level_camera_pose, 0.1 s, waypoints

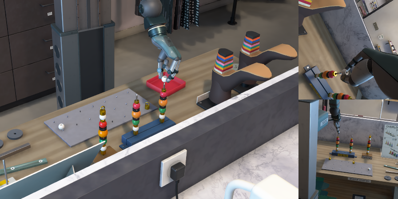R 85 838 1448, -19 96 -22, 76 0 -65, 6, tips 15 32 124, 16 62 125, 7 44 63. Base. Camera 1048, 2 54 84, 100 -4 0
R521710612481596478576500435006t500500500i500500500m500500500 B500500500

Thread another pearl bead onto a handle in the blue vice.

R521715612480595478575500434000t501513496i502488496
